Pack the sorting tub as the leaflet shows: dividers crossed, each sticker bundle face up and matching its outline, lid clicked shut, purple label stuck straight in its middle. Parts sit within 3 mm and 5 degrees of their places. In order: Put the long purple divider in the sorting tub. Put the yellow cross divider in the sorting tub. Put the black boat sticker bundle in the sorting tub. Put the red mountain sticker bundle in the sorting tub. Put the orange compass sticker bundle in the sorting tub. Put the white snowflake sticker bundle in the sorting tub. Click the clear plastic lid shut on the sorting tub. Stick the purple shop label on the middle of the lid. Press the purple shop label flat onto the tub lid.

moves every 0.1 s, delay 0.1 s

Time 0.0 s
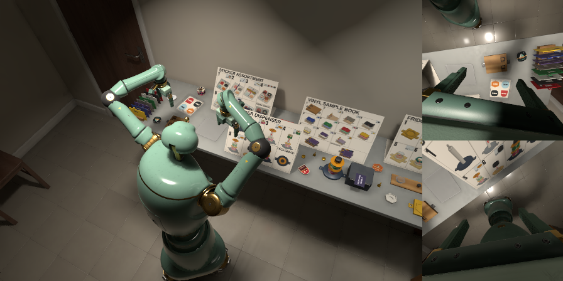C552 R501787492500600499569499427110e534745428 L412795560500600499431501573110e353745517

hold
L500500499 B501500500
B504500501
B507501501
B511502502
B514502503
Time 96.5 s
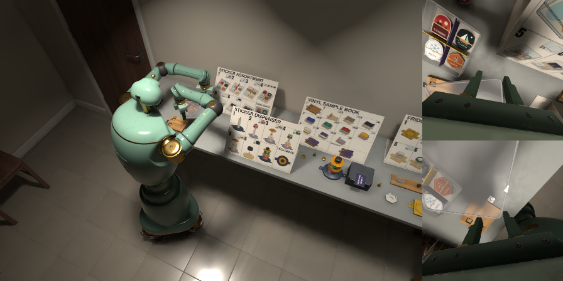C552 R427837567498600498540499408045e484774521 L466836601501600502596499471046e396783623

B492496540
B495498524
hold
hold
hold
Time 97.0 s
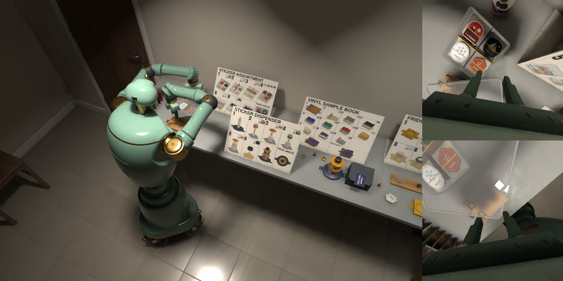C552 R416837569499600498551499414045e478774531 L450836608501600502599499483046e379783621

hold
hold
hold
hold
R507499510502497498500 L493501505498496501500
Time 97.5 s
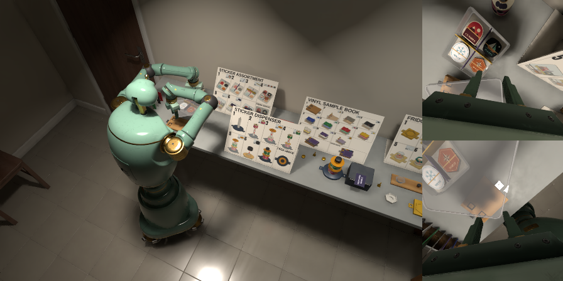C552 R417837569499600498551499414045e478774531 L450836608501600502599499483046e379783621

R510499516502492498500 L489502516498490501500
R513501523503487499500 L485504526498486501500
R516504527503484499500 L483505531498483501500
R518506529503482498500 L481508532497481501500
R519508531503481498500 L480510531497480500500
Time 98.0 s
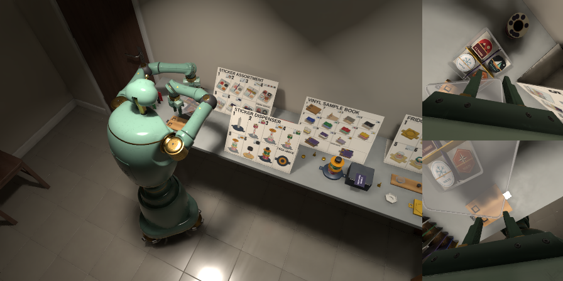C552 R422839579499600497573499432045e477774532 L443838624501600502599499511046e371784624

R520510533504481499500 L480513530498479500500
R520512533504482499500 L481515527498480501500
R519512531504483498500 L483515522498482501500
R517512529505485498500 L484515516497484500500
R514509525505489499500 L488512510497487500500
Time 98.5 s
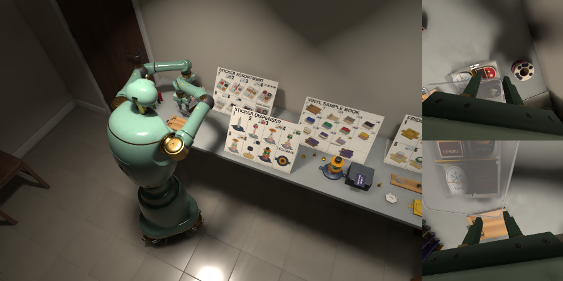C552 R430847592499600496593499462045e473778535 L433846642500600502589499546046e363788627

R511506521504492499500 L492509505498491500500
R507502514 L497505498498496500500
R503499509 L499502493
hold
hold
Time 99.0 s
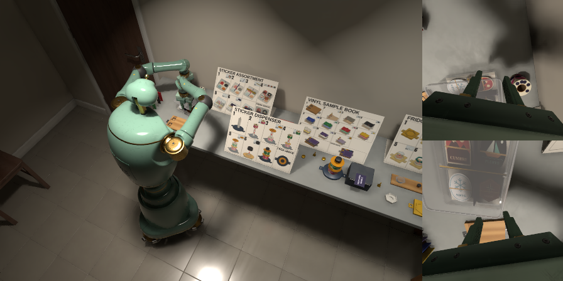C552 R432849595500600496596499470045e471780536 L431848646500600503584498554046e361789627

R505501507501501499500 L502509491494500500500
R507503507499500499500 L503516491491499499500
R506504507499500499500 L503517492492500499500
R504504506500501499500 L502513492494500499500
R503504505 L502509491
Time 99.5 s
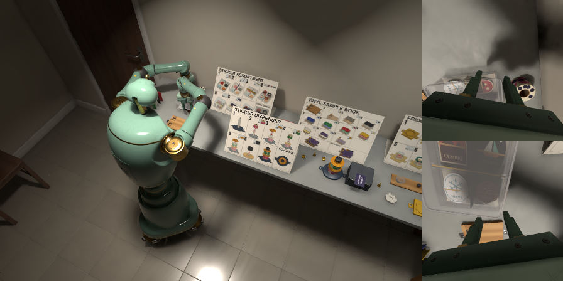C552 R434851596500600491596497472045e469781538 L431854646501600496583501556046e362792627

R502504505 L502506491
R502504506503501499500 L502506492
R502503506 L502505492
R502501504 L501503490497502500500
R502499502 L502500488
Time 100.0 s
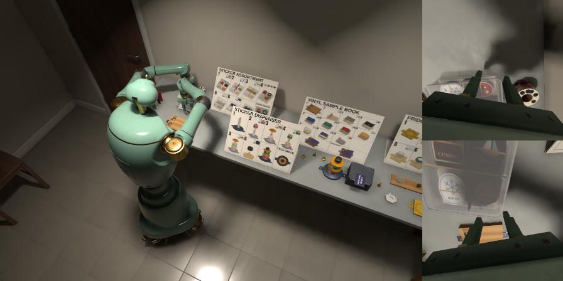C552 R434854595501599490596496473045e468783538 L432858645501600496583502556046e362795627

R502498502 L502499488
R502498502 L502499488
R502498502 L502500488
R502498501 L502499488
R502500502504501500500 L502499489499501500500
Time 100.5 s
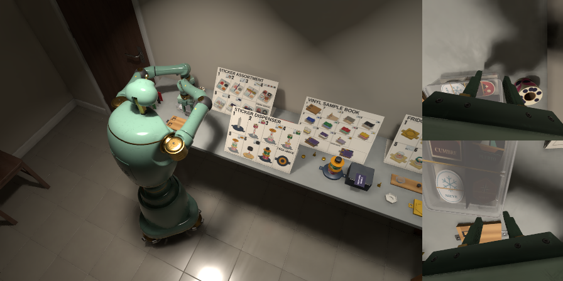C552 R434854593501600490596496473045e470782537 L432858643501600496583502556046e362795627

R502502504505501500500 L501499491500501500500
R501503505506501500500 L501500492500502500500
R501504505506502500500 L502500492500502500500
R501504505506501500500 L502500491500501500500
R502503505506501500500 L501499492500501500500
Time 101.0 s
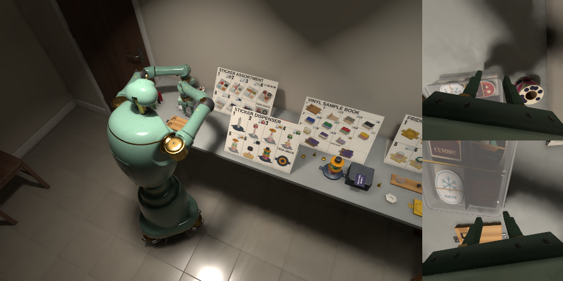C552 R434857593500600495596499472045e473783536 L432858643500600500583500556046e362794627

R501503505 L501501492
R501503505 L501504492
R502503506 L501505492
R502505506 L501507492
L501507493
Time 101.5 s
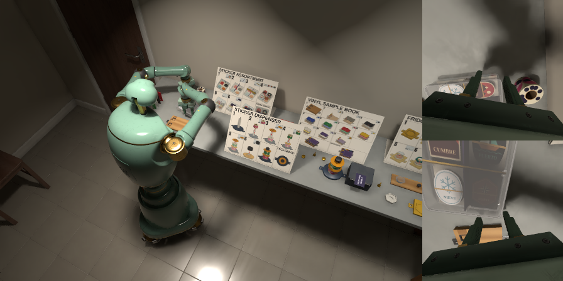C552 R434859593500600498596500472045e475785535 L432858643501600502583498556046e362794627

hold
L501507492
hold
R502504505 L501506493
R502503503 L501505495
R502500501 L501503497498502501500
R502494498 L501497500
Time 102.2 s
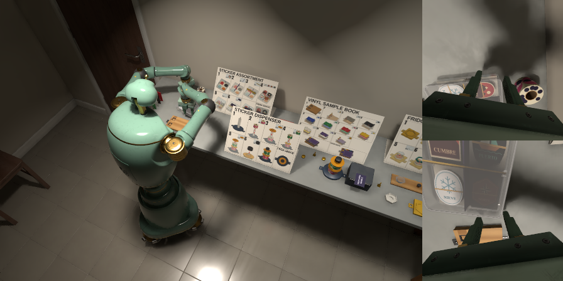C552 R434859593500600499596500472045e475785535 L432859643501600502583498556047e362795627

R502484496 L500487502
R502468494501502500500 L498471501
R503457492501503501500 L492459498e492474501
R512452485503507504500 L479456491
R521451478504512506500e534480466 L466457485499499500500
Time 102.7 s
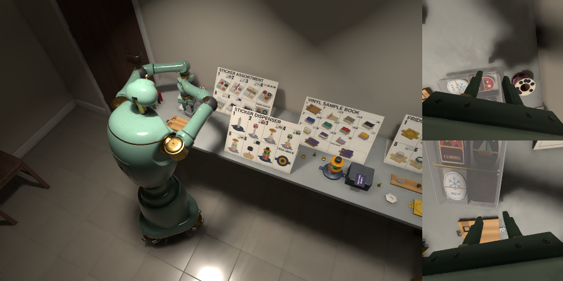C552 R437844590498600501595502468044e482774528 L430845643501600501584499555044e357785627

R526451474504514507500 L458460482
R527451473504514508500 L454464480
R528452472505515508500 L449470478
R530454471505515508500 L447476477
R532457470505515508500 L447482477
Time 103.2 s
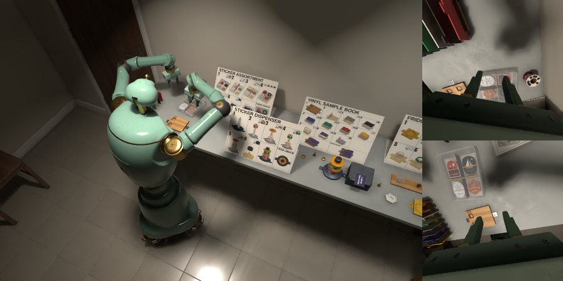C552 R450820578487599512583517447044e497767509 L408827633501600501583498555044e336777626

R535460468505515507500 L450487478
R537463466505515507500 L461493483
R539467465506515507500 L474496488
R542472465507515507500 L487499494
R543475464506515506500 L496500498
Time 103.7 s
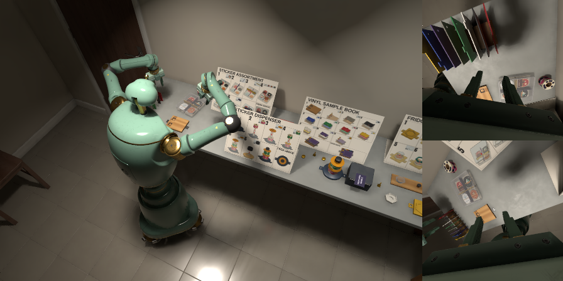C552 R470798561479594528562534429044e508765479 L386820623501600501583499555044e314778620

R540479466506514505500 L499500499
R536483469506513505500
R530487474504510504500
R523491480503507502500
R513496490501504501500
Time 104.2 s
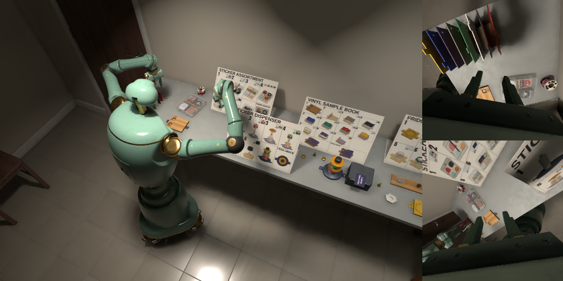C552 R491787544479588543539548422044e509770454 L385820623500600500583500555044e314778620

R504499497
hold
hold
hold
B500497500
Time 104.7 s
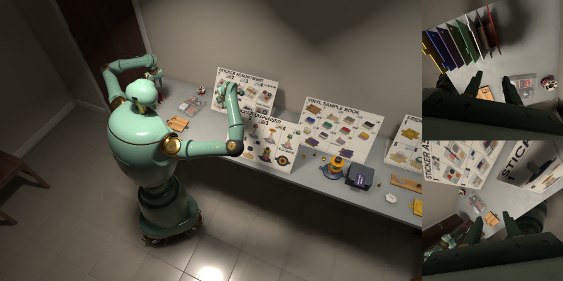C552 R495786542480587545536549421044e509771451 L385820623500600500583500555044e314778620

B500491500
B500484500
B500478500
B500472500
B500466500
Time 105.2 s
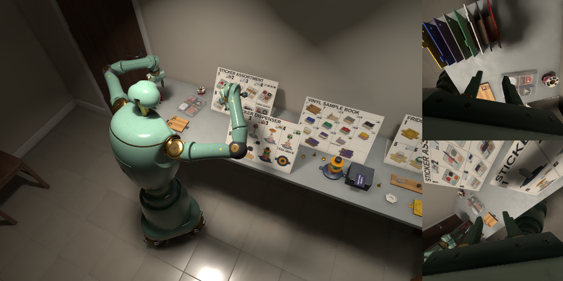C552 R500786537480587545536549421044e513771447 L390820618500600500584500555044e318778616

B500461499
B500456499
B501451499
B501448499
B500444500
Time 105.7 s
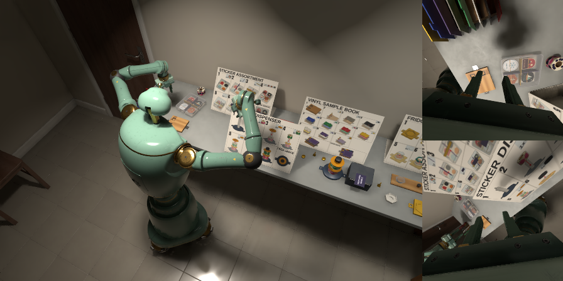C552 R518786520480587545536549420044e534771427 L409821601500600500584500555044e340778597

B500442499
B500439499
B501438499
B501438499
B500437499
